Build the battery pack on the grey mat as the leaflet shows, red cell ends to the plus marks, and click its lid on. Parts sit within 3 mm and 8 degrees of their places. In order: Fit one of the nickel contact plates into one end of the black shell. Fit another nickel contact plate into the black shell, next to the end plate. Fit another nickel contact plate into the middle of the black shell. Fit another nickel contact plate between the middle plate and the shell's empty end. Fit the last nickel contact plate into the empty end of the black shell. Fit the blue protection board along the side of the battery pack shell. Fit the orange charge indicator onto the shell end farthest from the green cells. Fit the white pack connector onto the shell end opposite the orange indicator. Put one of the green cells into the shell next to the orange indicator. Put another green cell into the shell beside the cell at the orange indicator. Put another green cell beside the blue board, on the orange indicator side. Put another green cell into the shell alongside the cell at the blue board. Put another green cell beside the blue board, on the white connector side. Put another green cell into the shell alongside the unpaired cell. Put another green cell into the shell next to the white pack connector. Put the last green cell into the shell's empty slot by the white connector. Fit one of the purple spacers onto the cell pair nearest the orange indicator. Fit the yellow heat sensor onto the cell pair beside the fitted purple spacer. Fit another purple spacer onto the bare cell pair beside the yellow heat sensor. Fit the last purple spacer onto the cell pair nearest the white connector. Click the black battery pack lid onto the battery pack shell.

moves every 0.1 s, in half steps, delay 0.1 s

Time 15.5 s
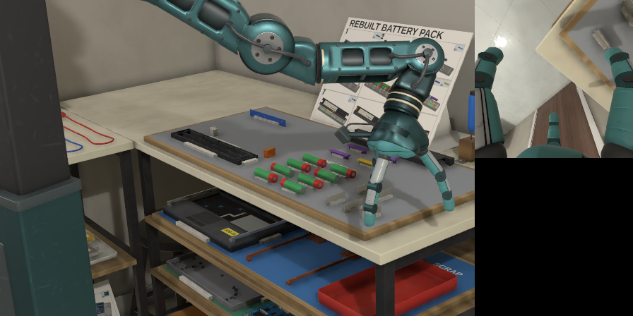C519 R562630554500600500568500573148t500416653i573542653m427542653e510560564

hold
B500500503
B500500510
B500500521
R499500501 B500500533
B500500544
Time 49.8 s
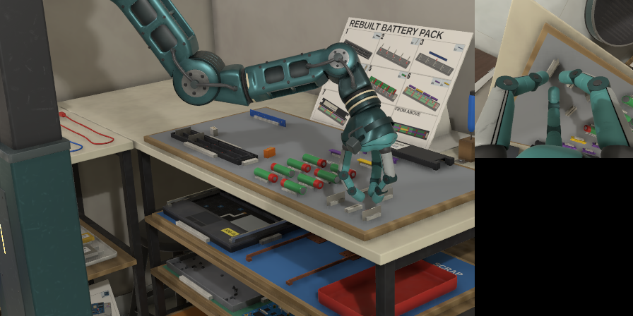C519 R554635578500600500444500583018t500482652i515509652m485509652e479581603

R500520500
R500520500
R500516500
R500512500
R500508500
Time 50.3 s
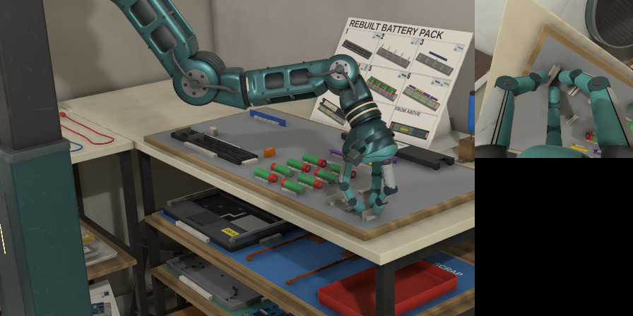C519 R554640578500600500443500582018t500482652i515509652m485509652e479581603

hold
hold
hold
Rt500504500i497498500m504498500
hold
Rt500504500i496498500m504497500
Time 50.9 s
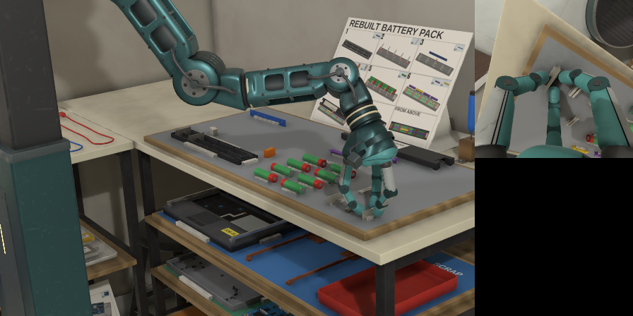C519 R554641578500600500443500582015t500484652i514508652m486508653e479581603

Rt500504500i496498500m501500499
Rt500504500i496498500m500500499
Rt500504500i496498500
Rt500504500i496498500
Rt500499500i496498500
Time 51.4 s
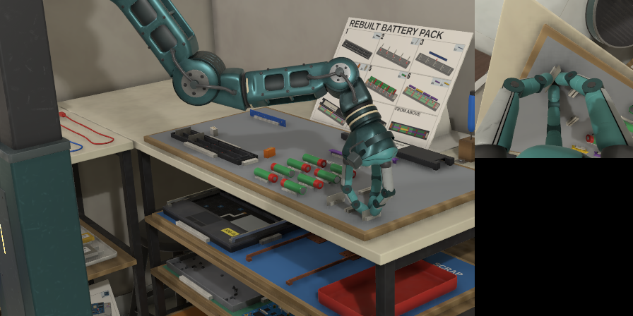C519 R554641578500600500443500582007t500490652i509505653m487507652e479581603

Ri495497500
Rt500503498i497498498m502499499
Rt500507497i496498497m504497498
hold
Rt500505498
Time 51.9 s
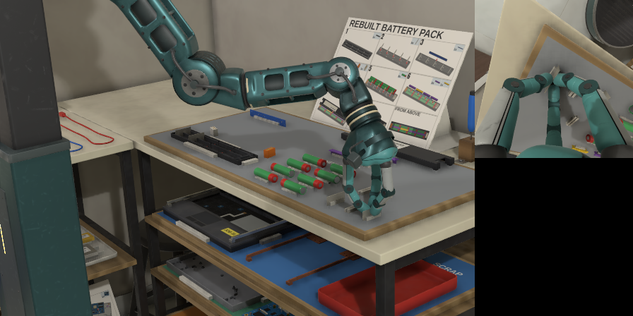C519 R554641578500600500443500582003t500490652i507504652m490506651e479581603

Ri497498498
R501500503
hold
hold
R500500500
